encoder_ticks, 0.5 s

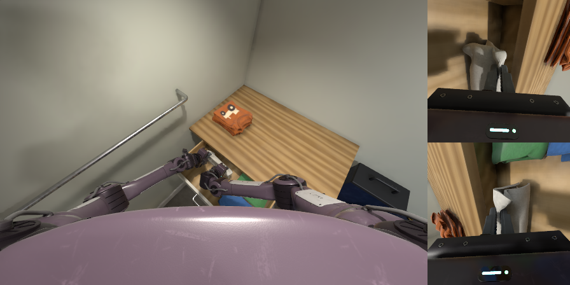R joints 31 6 -99 58 21 -83 24, 438 -72 426, 53 -50 -68, -50 47 -73, 7. L joints 23 21 -63 60 -8 -7 -55, 533 30 425, 53 -50 -68, 50 -47 73, 6. Torso joints 938. Base. Head 0 58. Camera 124 1 1235, 53 0 -85, 0 -100 0
2398,2117,922,2711,2290,1107,2316,7,2314,2288,1327,2728,1952,1965,1420,6,938,0,0,2048,2048,2708

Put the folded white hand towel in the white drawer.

2342,2117,1013,2720,2248,1166,2295,0,2316,2306,1319,2745,1895,1887,1441,1,938,0,0,2048,2048,2707
